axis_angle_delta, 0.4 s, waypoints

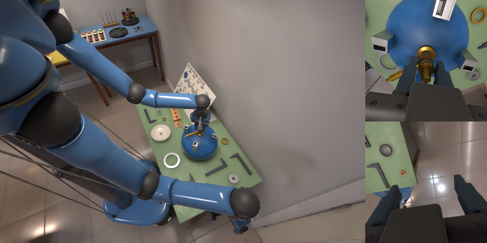R 427 -493 328, 0 0 -100, 0 -100 0, 94. L 540 -43 234, 0 1 -100, 74 -68 0, 33. Base. Camera 257 -518 1046, 21 56 -80, 92 -40 -4

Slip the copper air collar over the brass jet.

right position: 0.0 0.0 0.0
left position: 0.0 0.0 0.0; rotation: 0.00 0.00 1.00 54.6
base: 0.0 0.0 0.0
